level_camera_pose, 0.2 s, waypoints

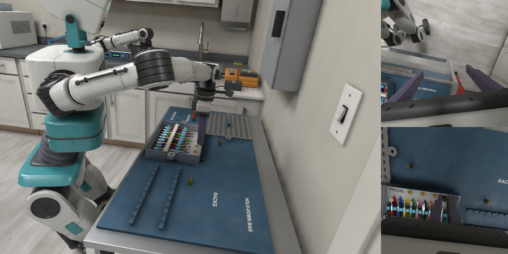R 72 440 842, 0 100 0, -14 0 -99, 14. L -221 373 1357, 0 100 0, -22 0 98, 128. Base. Camera 533, 3 42 91, 100 -7 0
R518610461500600500486500401014 L445593589500600500478500598128 B500500500

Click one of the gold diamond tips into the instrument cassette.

R517610473500600500486500401000
